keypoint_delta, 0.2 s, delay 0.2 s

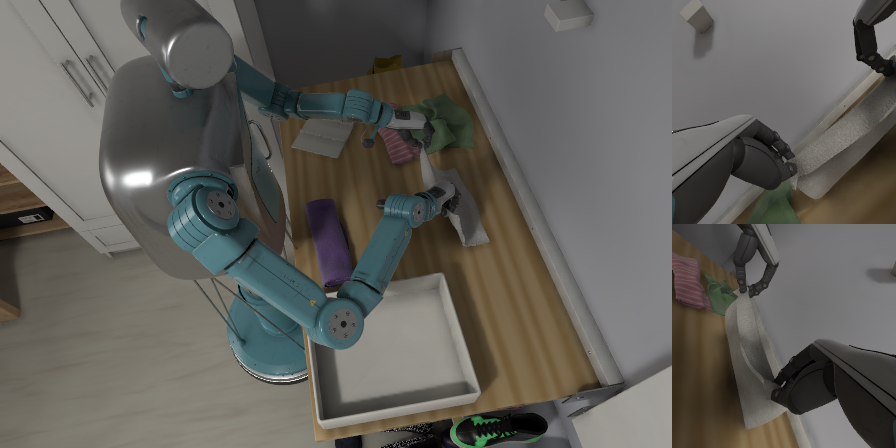R 173 965 644, 29 95 8, 64 -26 72, 1, tips 15 41 123, 21 58 125, 4 56 125. L 135 955 861, 34 94 1, -94 34 -6, 0, tips 17 -43 122, 23 -58 125, 4 -55 124. Base. Camera 1915, -9 84 54, 99 11 0

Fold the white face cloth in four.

R480457488527492508521491500t502520491i500486494m500494497 L481453493523493506521490504t501483493i497514495m500504498 B500500500
